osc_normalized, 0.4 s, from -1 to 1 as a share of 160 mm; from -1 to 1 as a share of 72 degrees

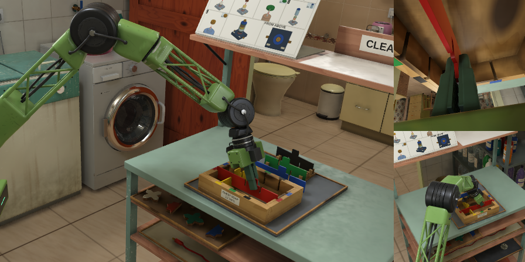R 993 -161 54, 28 -34 -90, 78 63 0, 3. Base. Camera 611 -1364 767, 14 91 -39, 99 -13 7

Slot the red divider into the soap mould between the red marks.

[0.001, 0.000, -0.057, 0.000, 0.000, 0.000, 1.00, 0.000, 0.000, 0.000]
